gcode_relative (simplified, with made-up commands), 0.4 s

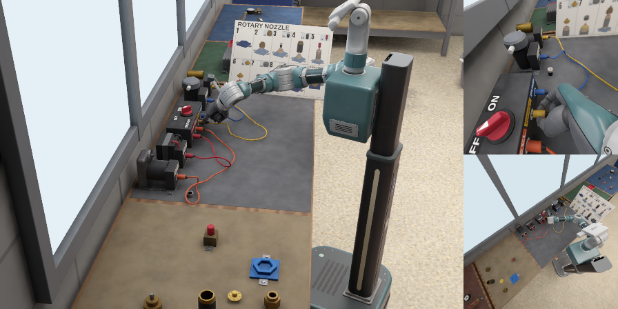R 603 92 47, 59 34 -73, 18 -94 -30, 0, tips 9 39 122, 15 62 126, 6 46 62, -10 43 56, -22 42 51. Base. Camera -464 1842 1128, 40 -75 -52, -88 -47 0

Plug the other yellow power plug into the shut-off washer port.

G91 G1 X0.3 Y1.4 Z0.5 A0.0 B0.0 C-0.3 S0.0
